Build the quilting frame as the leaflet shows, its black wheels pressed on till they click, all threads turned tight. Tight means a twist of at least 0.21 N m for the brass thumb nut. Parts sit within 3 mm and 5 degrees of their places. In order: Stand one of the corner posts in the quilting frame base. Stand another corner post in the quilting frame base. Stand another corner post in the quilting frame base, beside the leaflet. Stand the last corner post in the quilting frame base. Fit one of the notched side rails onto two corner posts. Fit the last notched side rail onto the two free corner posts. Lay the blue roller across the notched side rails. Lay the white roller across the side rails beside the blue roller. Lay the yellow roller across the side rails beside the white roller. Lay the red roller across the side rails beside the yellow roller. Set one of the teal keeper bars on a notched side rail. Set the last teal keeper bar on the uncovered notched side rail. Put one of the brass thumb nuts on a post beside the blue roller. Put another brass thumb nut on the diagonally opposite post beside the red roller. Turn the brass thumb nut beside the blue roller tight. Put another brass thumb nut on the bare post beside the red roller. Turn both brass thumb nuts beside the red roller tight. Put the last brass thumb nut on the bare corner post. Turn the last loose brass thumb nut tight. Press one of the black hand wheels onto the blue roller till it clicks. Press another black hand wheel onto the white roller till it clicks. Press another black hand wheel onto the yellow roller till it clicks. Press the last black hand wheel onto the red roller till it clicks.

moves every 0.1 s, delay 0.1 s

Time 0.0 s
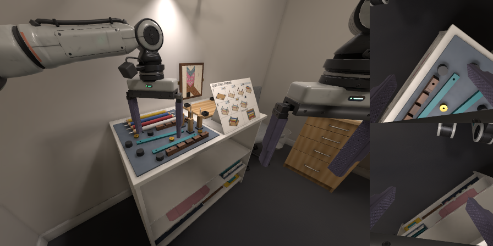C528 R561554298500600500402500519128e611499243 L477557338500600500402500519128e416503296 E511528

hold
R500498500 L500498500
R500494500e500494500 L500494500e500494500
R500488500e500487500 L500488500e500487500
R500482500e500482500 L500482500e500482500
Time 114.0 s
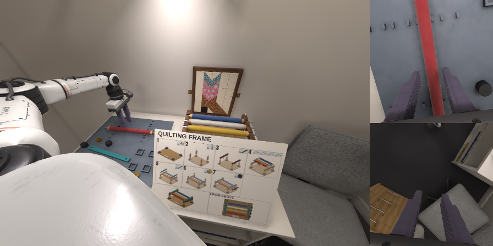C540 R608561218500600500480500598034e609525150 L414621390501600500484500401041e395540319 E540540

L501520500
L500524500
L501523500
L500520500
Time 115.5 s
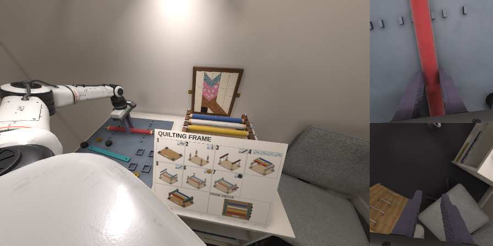C540 R608561218500600500480500598034e609525150 L414634390500600500484500401027e397541321 E540540

L510457497
L519455493499500501500
L529459490498500501500
L537465488498500500500
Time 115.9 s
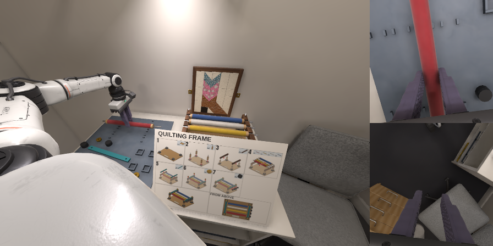C540 R608561218500600500480500598034e609525150 L420616388500600500484500401027e395540319 E540540

L543471486498500500500
L545476484497500500500
L547480484
L548482484498500500500
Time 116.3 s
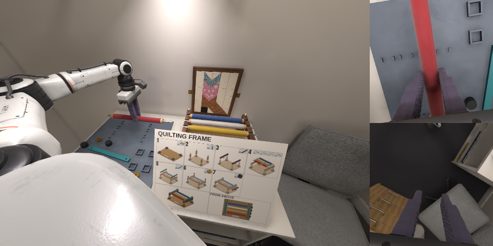C540 R608561218500600500480500598034e609525150 L439604382499600497485497401027e399539322 E540540

L549485484498501500500e519494515
Re499498499 L550487484497501500500e521493516
L550489483e523495516
L550490484498500500500e526495516
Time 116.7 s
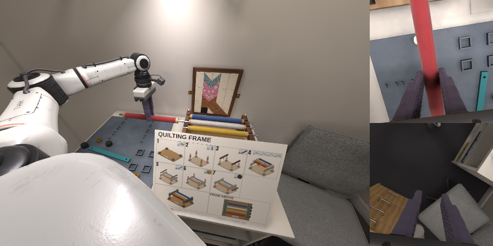C540 R608561218500600500480500598034e609525150 L460598375498600494484493402027e408537329 E540540

L550491483498500500500
L550492484498500500500
L550493483498500499500
L550494484498500499500
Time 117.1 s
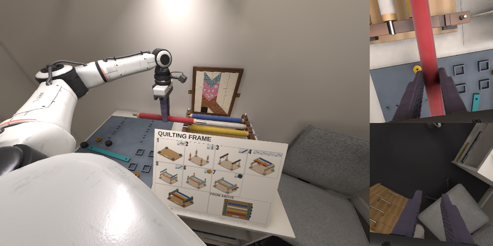C540 R608561218500600500480500598034e609525150 L482594368498600491484491402027e421534336 E540540

L550495483498500500500
L551495483498500500500e540492510
L551496483498501500500
L551498484498501500500
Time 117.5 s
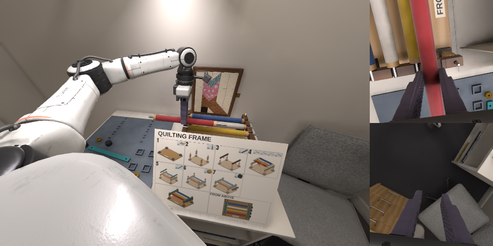C540 R608561218500600500480500598034e609525150 L504592360498599488484487402027e439532340 E540540

L550501484498500500500
L550504484498500499500
L548509484
L543515486499500500500
